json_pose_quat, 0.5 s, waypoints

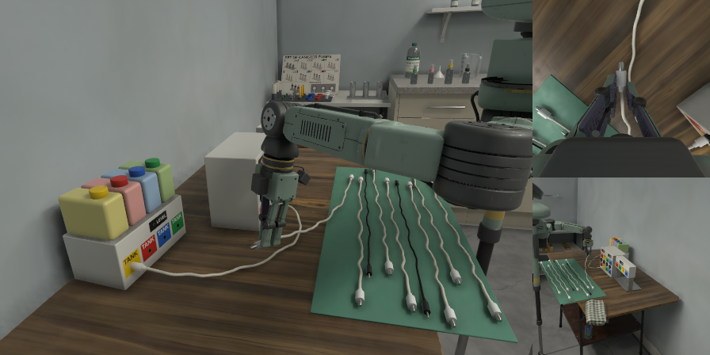R 706 -28 831, 18 9 -98, 45 -89 0, 15. Base. Camera 759 629 1229, -8 -92 -37, -99 10 -4
{"arm": {"position": [0.706, -0.028, 0.831], "rotation": [0.022, -0.967, -0.233, -0.096], "gripper": 0.015}, "base": [0.000, 0.000, 0.000]}

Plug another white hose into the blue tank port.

{"arm": {"position": [0.789, -0.064, 0.841], "rotation": [-0.007, -0.993, 0.055, -0.104], "gripper": 0.000}}
